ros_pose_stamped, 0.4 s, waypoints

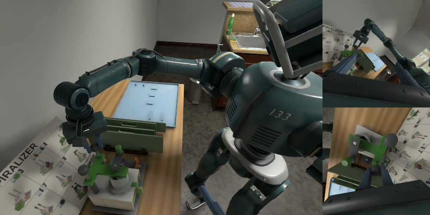R 581 -189 257, 0 1 -100, 100 3 0, 26. L 483 134 423, -7 -99 -10, -91 2 42, 110. Base. Camera 537 190 715, -35 -66 -66, -89 46 1
right_pose: {position: {x: 0.5814, y: -0.1891, z: 0.2568}, orientation: {x: -0.697, y: -0.718, z: -0.003, w: 0.005}}
right_gripper: {position: 0.0258}
left_pose: {position: {x: 0.4832, y: 0.1344, z: 0.4229}, orientation: {x: 0.611, y: -0.421, z: 0.343, w: 0.576}}
left_gripper: {position: 0.1100}
base: {forward: 0.0000, left: 0.0000, turn_left: 0.000}

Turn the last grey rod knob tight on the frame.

right_pose: {position: {x: 0.5815, y: -0.1891, z: 0.2568}, orientation: {x: -0.699, y: -0.715, z: -0.003, w: 0.005}}
right_gripper: {position: 0.0435}
left_pose: {position: {x: 0.4832, y: 0.1346, z: 0.4229}, orientation: {x: 0.611, y: -0.421, z: 0.343, w: 0.576}}
base: {forward: 0.0000, left: 0.0001, turn_left: 0.000}
